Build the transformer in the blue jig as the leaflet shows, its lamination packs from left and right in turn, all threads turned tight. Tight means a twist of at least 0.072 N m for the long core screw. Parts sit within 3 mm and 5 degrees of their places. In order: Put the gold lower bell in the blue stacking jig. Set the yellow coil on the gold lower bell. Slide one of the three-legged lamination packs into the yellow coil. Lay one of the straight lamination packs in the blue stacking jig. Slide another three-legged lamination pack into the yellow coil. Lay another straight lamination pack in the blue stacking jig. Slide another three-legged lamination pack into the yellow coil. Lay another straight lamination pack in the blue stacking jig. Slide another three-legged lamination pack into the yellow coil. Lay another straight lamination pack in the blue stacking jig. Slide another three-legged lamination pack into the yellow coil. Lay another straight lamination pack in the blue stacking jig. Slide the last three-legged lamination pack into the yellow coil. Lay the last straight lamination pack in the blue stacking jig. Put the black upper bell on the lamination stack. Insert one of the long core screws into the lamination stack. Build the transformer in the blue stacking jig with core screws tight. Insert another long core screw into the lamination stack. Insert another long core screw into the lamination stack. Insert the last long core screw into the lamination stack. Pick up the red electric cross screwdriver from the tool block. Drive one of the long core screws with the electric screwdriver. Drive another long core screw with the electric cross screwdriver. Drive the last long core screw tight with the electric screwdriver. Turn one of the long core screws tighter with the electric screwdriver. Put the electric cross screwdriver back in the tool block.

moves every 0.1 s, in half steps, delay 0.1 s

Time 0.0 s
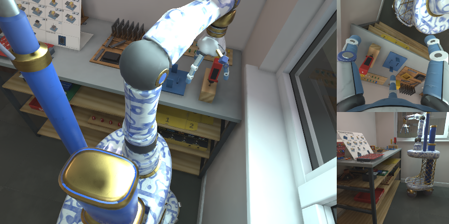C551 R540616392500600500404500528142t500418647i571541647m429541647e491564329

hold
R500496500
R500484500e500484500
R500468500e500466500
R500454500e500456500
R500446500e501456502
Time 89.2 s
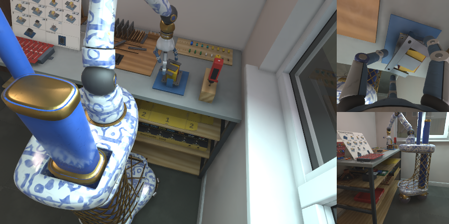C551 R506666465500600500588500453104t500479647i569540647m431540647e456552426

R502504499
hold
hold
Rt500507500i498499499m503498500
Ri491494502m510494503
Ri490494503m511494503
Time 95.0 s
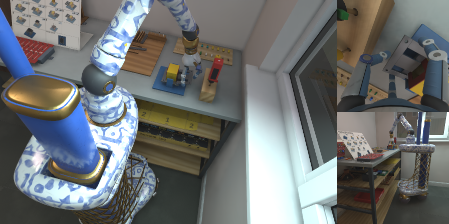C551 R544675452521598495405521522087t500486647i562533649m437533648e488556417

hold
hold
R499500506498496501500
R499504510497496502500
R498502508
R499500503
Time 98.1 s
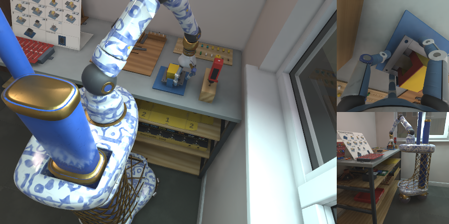C551 R535679454501600498403502525087t500486647i562532649m437533648e493559415

Ri503502500m497502500
Ri503502500
R500502500i504503499m498502500
R500502500i502503499m499502499
Ri500502498m500502499
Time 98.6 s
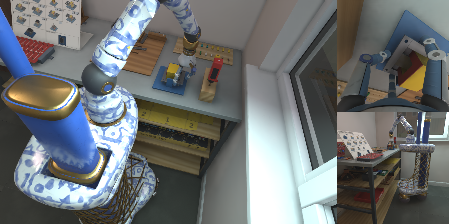C551 R535679454501600498403502525094t500486647i566535649m433535648e494559415

Ri499502499
Ri500501499
Ri500501499
Ri501502498
Ri501503498m500501500
Ri502504498
R500498500i503505498
R500488500499500498500i503505499
R500480500499500496500
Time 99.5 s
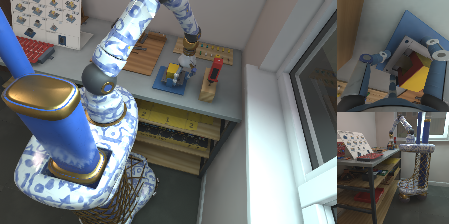C551 R535679454501600498403502524095t500486646i566538646m433538647e493559415

R504480499498500489500i500503501
R513486498496498483500i499500502
R519490497496498476500i498497502
R522490497496496472500i498497501
R519488497495496474500i499498500
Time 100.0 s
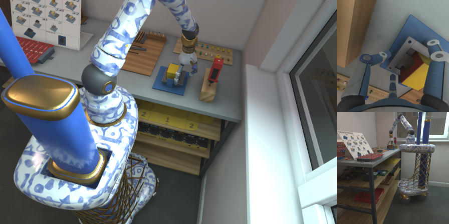C551 R539675454515599496404516523096t500486646i567540647m433538647e486556417

R514492500496498479500
R509496499
hold
hold
hold
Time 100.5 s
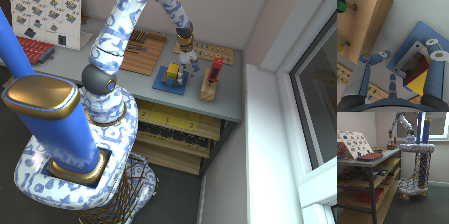C551 R542673453527596494406527521096t500486647i566539647m433538647e483555419

Ri497498500m504498500
Ri490494502m511494502
Ri490494502m511494502
Ri490494501m510494501
Ri493495500m508495500
Ri494496499m507496499
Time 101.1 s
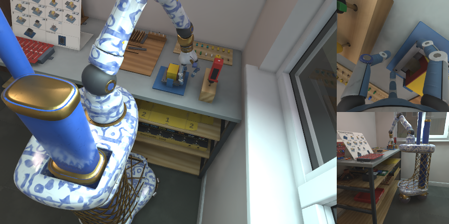C551 R542674453527596493406527521077t500486647i555532649m446531649e483555419

Ri494496499m506496499
Ri494497499m506497499
Ri494497499m505497499
Ri496498499
hold
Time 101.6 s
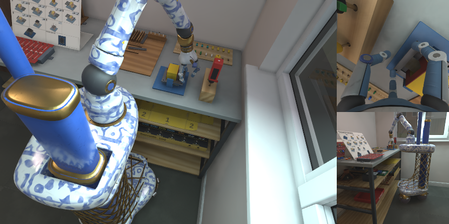C551 R542674453527596493406527521064t500486647i546527647m454526647e483555419

hold
R511506498
R519512497502500499500
R515520497
R502524499502500503500
R485518503503500512500
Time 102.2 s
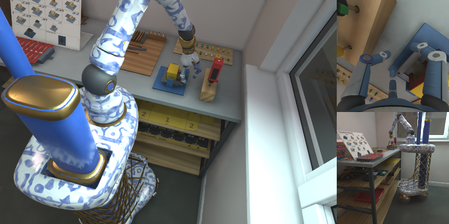C551 R544676453527596494406527521061t500486647i544526647m456525647e485557420

R477510505504500521500
R477504505504500521500
R483502504503500515500m501501500
R491500501503500508500m500501500
hold
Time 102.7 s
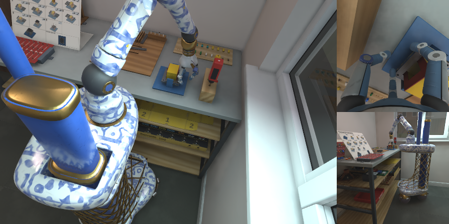C551 R540679454514599497403514522061t500486647i544525647m456525647e491558417

Rm500501499
Ri499502499
R500498500t500488501i485492500m515492500
R502484499t500474500i488494500m512493500
R506464498t500476500i497498500m502499500
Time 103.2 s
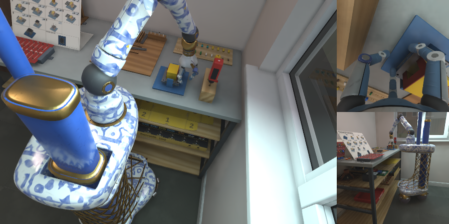C551 R539678454512599498403513522055t500474647i535520647m465520647e491558416

R506440498t500474499i510505500m490506500
R501426502t500478499i516509500m484509500
R489432509498506501500t500479500i517510500m483510500
R476450521498514501500t500481500i517510500m483509500
R451472542498528501500t500486500i514508500m487508500
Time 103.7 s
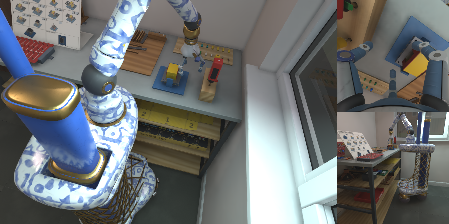C551 R538662456512599497404513526108t500437647i553531647m446531647e485551411

R428490562498540501500i508505499
R409504577498548501500
R401512582497552502500t500498500
R399514583497554502500t500499500
R401514582498554501500
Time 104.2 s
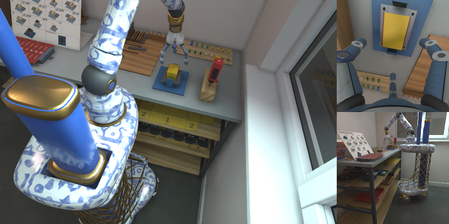C551 R515663475509599490423513563126t500429647i561536646m439536647e475555423

R399516583498556501500
R403516581497554499500
R403516581496554498500e450544562
R400516581496554498500
R401516582495554496500
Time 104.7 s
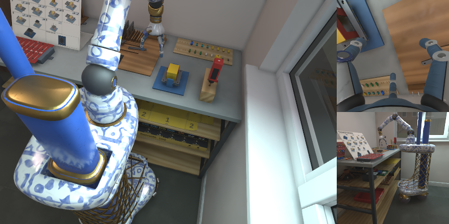C551 R489667496504599484463517591126t500429647i561536646m439536647e463565439

R403516581495552496500
R410520574496548498500
R422526563498544497500
R448532544499530498500
R472532523500516500500
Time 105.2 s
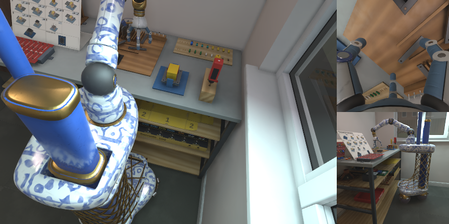C551 R468673514500598478502522598126t500429647i561536646m439536647e454583452

R491520508
hold
hold
hold
hold
